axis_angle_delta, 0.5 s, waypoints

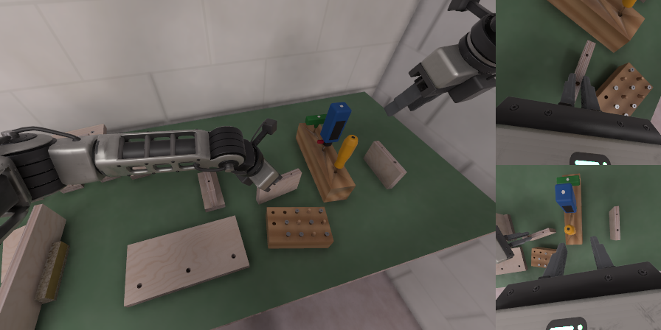R 457 -288 306, 38 13 -92, 33 -94 0, 42. L 444 -60 104, 33 -48 -81, -83 -56 0, 11. Base. Head 0 50. Camera 117 1 537, 64 1 -77, 1 -100 0

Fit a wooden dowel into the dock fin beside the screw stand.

right position: 0.0 0.0 0.0
left position: 0.0 0.0 0.9; rotation: 0.83 0.56 -0.01 1.8; gripper: 2.2
base: 0.0 0.0 0.0
head: 0.1 0.0
